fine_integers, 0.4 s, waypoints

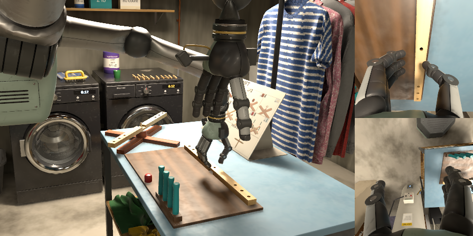R 415 -337 379, 0 0 -100, 0 100 0, 126, tips 0 -75 145, 23 74 147, 0 74 147, -23 74 147. L 655 136 68, -1 1 -100, 100 -6 -1, 37, tips 0 28 145, 23 -26 146, 0 -27 147, -23 -26 147. Base. Camera 82 -922 580, 36 89 -29, 93 -37 2
41506,-33736,37854,-3,-31399,-5,12610,0,-7530,14509,2303,7364,14674,0,7364,14674,-2303,7364,14674,65526,13577,6814,-22787,-21463,-32,3672,0,2760,14465,2303,-2605,14649,0,-2682,14695,-2303,-2621,14658,0,0,0

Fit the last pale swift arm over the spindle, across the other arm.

41506,-33835,37826,-3,-31403,-5,12610,0,-7528,14510,2303,7360,14675,0,7360,14675,-2303,7360,14675,67008,10071,6407,-22169,-22198,-66,3689,0,2796,14456,2303,-2618,14640,0,-2608,14686,-2303,-2599,14647,3,-9,-3
